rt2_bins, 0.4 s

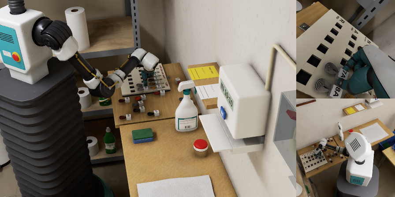R 497 -274 854, -2 4 -100, 76 65 1, 8, tips 15 32 124, 16 63 125, 7 45 63, -10 43 56, -22 42 50. Base. Camera -1058 -1338 2092, 67 46 -58, 53 -85 -5

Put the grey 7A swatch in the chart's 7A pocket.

0 128 128 128 128 128 128 255 128 128 128 128 128 128 128 128 128 128 128 128 128 128 128 128 128 128
